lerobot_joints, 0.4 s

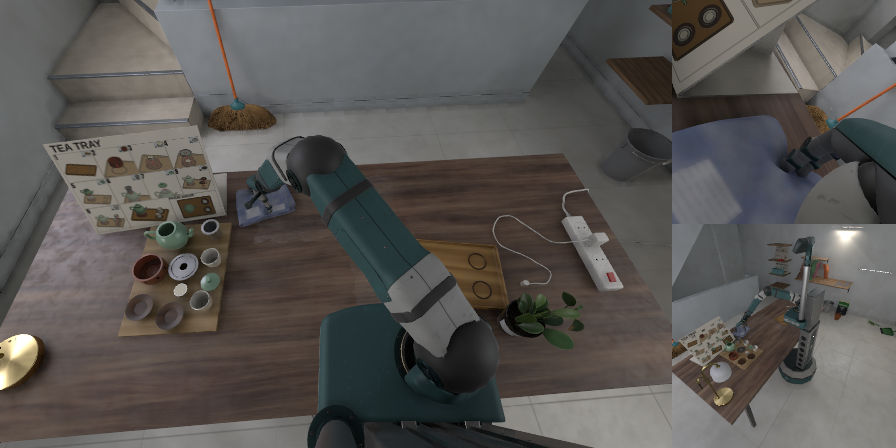R joints -38 67 77 1 0, 582 433 25, -1 -1 -100, 78 62 -2, 96, tips 17 -7 122, 21 99 126, 4 108 125. Torso joints 663. Base. Head 0 60. Camera 6 174 848, 50 0 -87, 0 -100 0
{"j1.pos": -38.4, "j2.pos": 66.5, "j3.pos": 76.8, "j4.pos": 0.7, "j5.pos": -0.2, "grip.pos": 100, "thumb_x.pos": 16.7, "thumb_y.pos": -7.2, "thumb_z.pos": 122.4, "index_x.pos": 21.4, "index_y.pos": 98.7, "index_z.pos": 126.0, "middle_x.pos": 4.3, "middle_y.pos": 108.4, "middle_z.pos": 124.9, "t1.pos": 662.6, "forward.pos": 0.0, "left.pos": 0.0, "turn_left.pos": 0.0, "pan.pos": 0.1, "tilt.pos": 60.0}

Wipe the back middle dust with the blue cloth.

{"j1.pos": -32.3, "j2.pos": 59.8, "j3.pos": 93.7, "j4.pos": -8.3, "j5.pos": 0.1, "grip.pos": 97, "thumb_x.pos": 15.9, "thumb_y.pos": -7.0, "thumb_z.pos": 123.0, "index_x.pos": 22.0, "index_y.pos": 94.4, "index_z.pos": 127.0, "middle_x.pos": 4.7, "middle_y.pos": 108.0, "middle_z.pos": 125.9, "t1.pos": 662.4, "forward.pos": 0.0, "left.pos": 0.0, "turn_left.pos": 0.0, "pan.pos": 0.1, "tilt.pos": 60.0}
